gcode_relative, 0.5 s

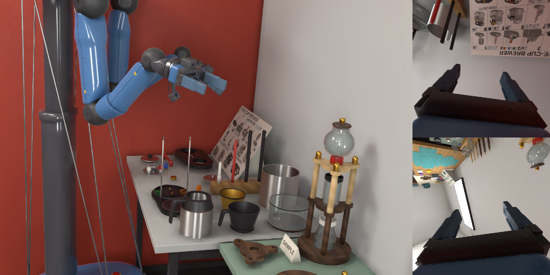R 509 -464 545, 85 -49 -21, 50 87 0, 94. L 499 293 402, 79 0 -61, 0 100 1, 90. Base. Camera 594 -1808 781, -7 96 -28, 99 9 7

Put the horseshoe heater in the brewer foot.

T2 G91 G1 X-53.1 Y-47.5 Z-88.3 A0.1 B13.4 C-15.9 S90.0
